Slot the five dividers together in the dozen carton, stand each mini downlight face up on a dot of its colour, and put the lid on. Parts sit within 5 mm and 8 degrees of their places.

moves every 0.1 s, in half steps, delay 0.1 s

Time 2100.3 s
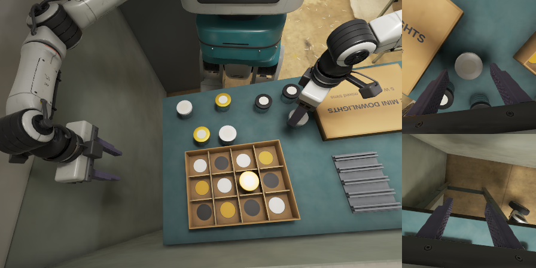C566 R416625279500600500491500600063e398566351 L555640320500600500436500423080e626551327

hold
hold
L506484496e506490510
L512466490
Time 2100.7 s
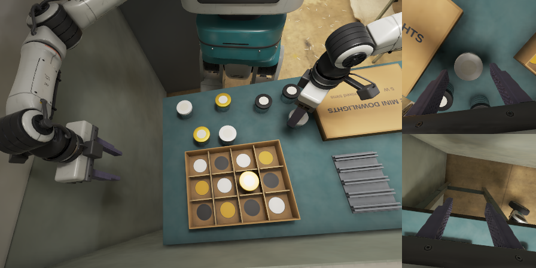C566 R416625279500600500491500600063e398566352 L555641320500600500436500423080e626552327

L518446486
L524430482
L528414476
L530406473
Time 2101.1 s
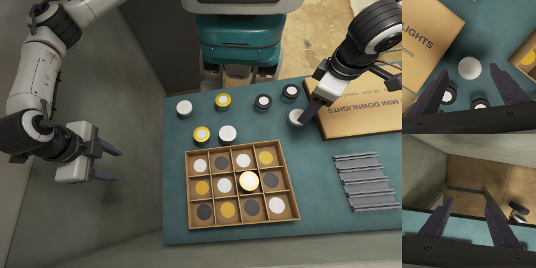C566 R416625279500600500491500600063e398566352 L559627316500600500436500423080e631549333

L530412475e514484528
L526424478e508482520
L520444484
L512464490
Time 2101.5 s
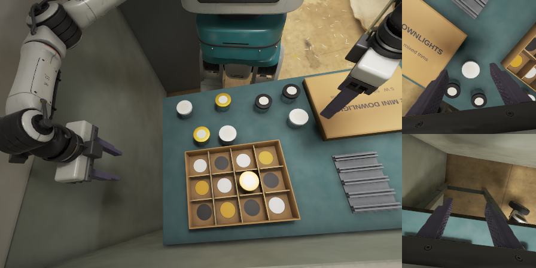C566 R416625279500600500491500600063e398566352 L565609311499600500436499423080e635547340

L506482496
hold
hold
hold
L494516504
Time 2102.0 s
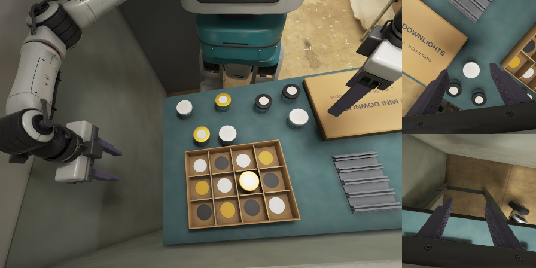C566 R416625279500600500491500600063e398566352 L566606310500600500436500423080e635546340

L486534510
L478554518
L470570525
L466584529e482504472
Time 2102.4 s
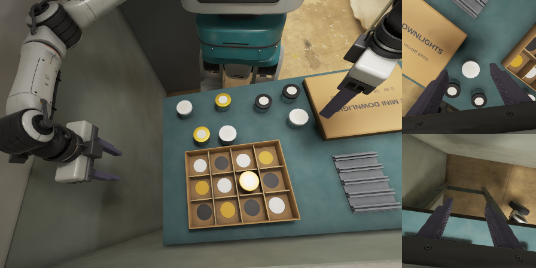C566 R416625279500600500491500600063e398566352 L564613312500600500436500423080e634547339

L464592529e477502466
L470586525
L478574518
L488556510
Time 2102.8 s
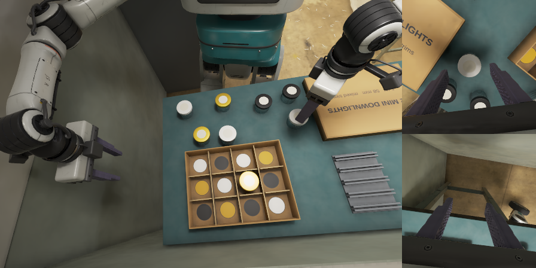C566 R416625279500600500491500600063e398566352 L557632318501600500436500423080e629548331

L494538506
L498520502
hold
hold
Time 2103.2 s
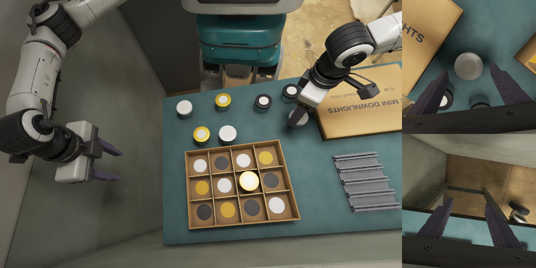C566 R416625279500600500491500600063e398566351 L555641320500600500436500423080e626551327

hold
hold
L506484496
L512468490
L518448486
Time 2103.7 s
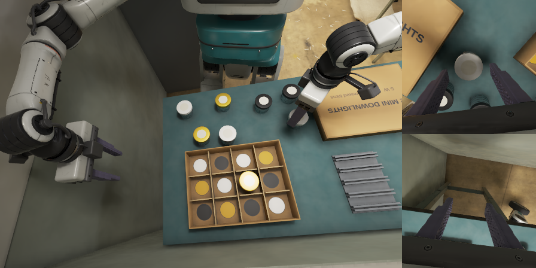C566 R416625279500600500491500600063e398566352 L555639320500600500436500423080e627551328

L524430482e525484536
L528414476e525484538
L532406473e521486536
L530412475
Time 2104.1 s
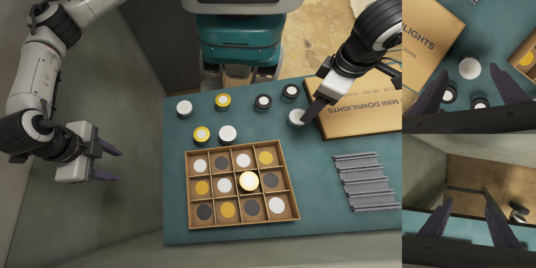C566 R416625279500600500491500600063e398566351 L560625315499600500436499423080e632548335

L526424480
L518444484
L512464490
L506482494
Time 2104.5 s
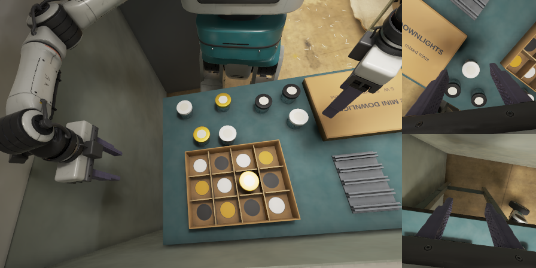C566 R416625279500600500491500600063e398566352 L566608311499600500436499423080e635546340

hold
hold
hold
L494516506
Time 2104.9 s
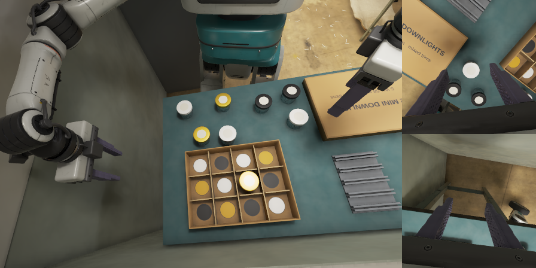C566 R416625279500600500491500600063e398566352 L566606310500600500436500423080e635546340

L486534512
L478554518
L470570525e488500480
L466584529e482502472
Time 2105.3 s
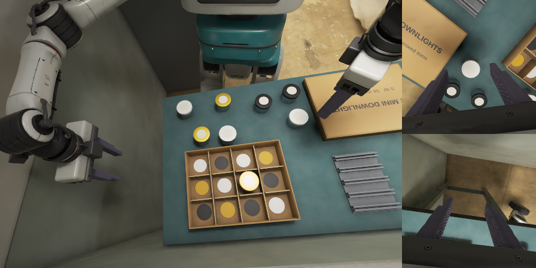C566 R416625279500600500491500600063e398566351 L563615313500600500436500423080e634547338

L466592529e475506464
L472588524
L478574518
L488556510
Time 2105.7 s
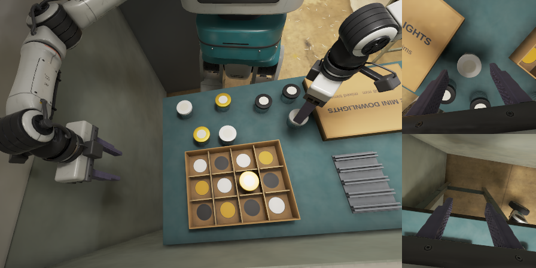C566 R416625279500600500491500600063e398566352 L556634319501600500436500423080e629548331

L494538504
L498520502
hold
hold
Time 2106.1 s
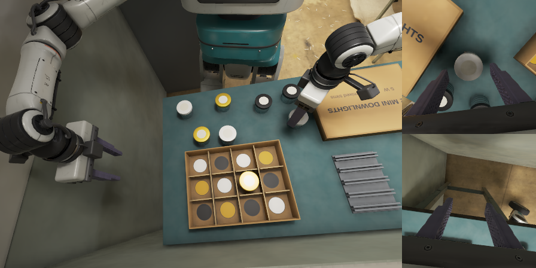C566 R416625279500600500491500600063e398566352 L555641320500600500436500423080e626551327

hold
hold
L506484496
L512466490
L518446486
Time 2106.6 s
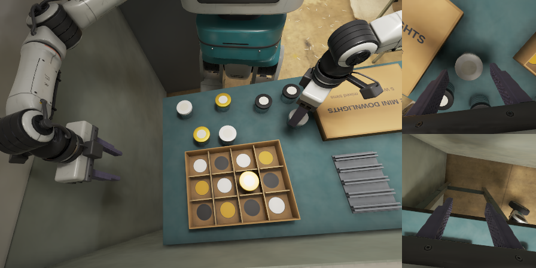C566 R416625279500600500491500600063e398566352 L556638319500600500436500423080e627550328

L524430482
L528414476
L532406473
L530412475
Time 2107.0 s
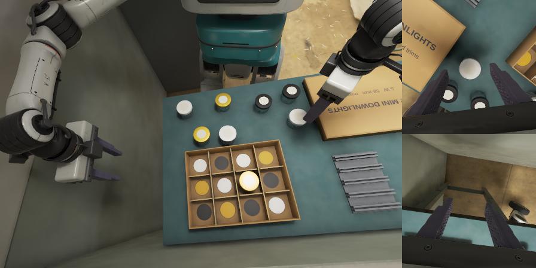C566 R416625279500600500491500600063e398566352 L561622315499600500436499423080e633549335

L526426480
L518446484
L512464490
L506482494
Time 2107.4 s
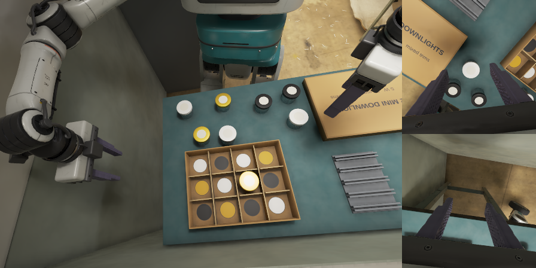C566 R416625279500600500491500600063e398566352 L566607311499600500436500423080e635548340

hold
hold
hold
L494516506
L486534512e496498496
